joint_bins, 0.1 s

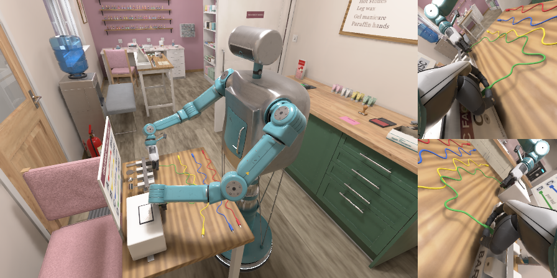R joints 43 25 -39 61 77 -71 -77, 505 -184 859, 4 0 -100, 7 100 0, 0, tips 18 36 105, 20 58 107, 7 45 63. L joints 46 12 -38 55 68 -74 -75, 504 91 860, 0 0 -100, 2 100 0, 0, tips 18 -36 105, 19 -58 108, 6 -45 63. Torso joints 405. Base. Camera 518 741 1640, -28 -79 -55, -94 33 0

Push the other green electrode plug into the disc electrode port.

128 128 128 128 128 128 128 7 128 126 128 128 128 128 128 128 128 128 128 128 128 128 128 128 8 128 129 128 128 127 128 128 128 128 128 128 128 128
